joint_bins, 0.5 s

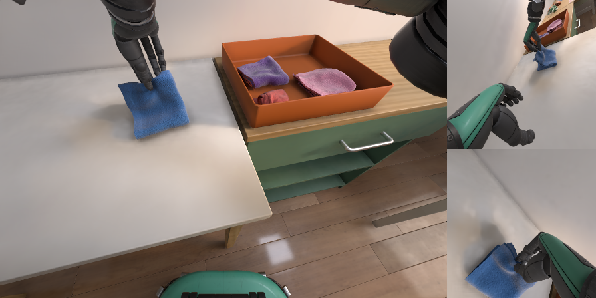R joints 127 4 -88 82 77 -71 49, 570 166 896, 0 -1 -100, 85 53 -1, 0, tips 16 36 125, 21 51 126, 6 49 126, -13 47 121, -28 49 110. L joints -20 67 80 108 110 -91 -30, 415 470 931, 12 -9 -99, -82 55 -15, 66, tips 15 -6 124, 21 -88 125, 4 -88 125, -12 -88 121, -27 -88 110. Torso joints 81. Base. Head 0 32. Camera 245 0 1087, 59 0 -80, 0 -100 0

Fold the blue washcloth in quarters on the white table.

131 146 128 163 111 134 151 0 128 128 128 128 128 128 128 128 128 128 128 128 128 128 128 128 128 128 128 128 128 128 175 128 128 128 128 128 128 128 128 128 128 128 128 128 128 128 128 128 128 128 128 128
